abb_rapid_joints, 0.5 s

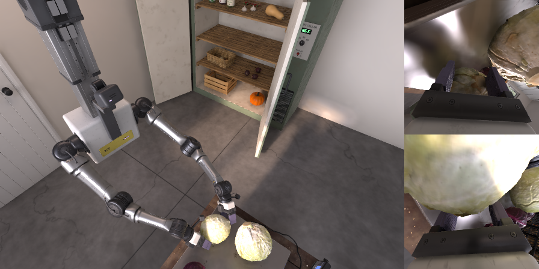R joints 55 -5 -34 41 -150 43 105, 773 4 97, 65 38 -66, 72 -3 69, 65. L joints 58 16 -45 44 -117 44 85, 790 180 104, 62 -40 -67, 71 -6 70, 65. Torso joints 347. Base. Camera 992 -257 1295, -46 49 -74, 73 69 1
T_ROB_R: MoveAbsJ [54.7,-4.6,-33.5,40.8,-149.8,43.3,105.0], vmax, fine, tool0;
T_ROB_R: g_MoveTo 64.6;
T_ROB_L: MoveAbsJ [57.9,15.9,-44.6,43.8,-117.4,43.7,84.8], vmax, fine, tool0;
T_ROB_L: g_MoveTo 64.6;
Set_torso [347.0];
Set_base [0.0,0.0,0.0];

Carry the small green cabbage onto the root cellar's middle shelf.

T_ROB_R: MoveAbsJ [55.9,-4.9,-33.2,44.4,-151.0,46.5,108.7], vmax, fine, tool0;
T_ROB_R: g_MoveTo 64.0;
T_ROB_L: MoveAbsJ [59.3,16.4,-45.1,48.0,-117.9,47.1,88.6], vmax, fine, tool0;
T_ROB_L: g_MoveTo 64.0;
Set_base [0.0,0.1,0.0];
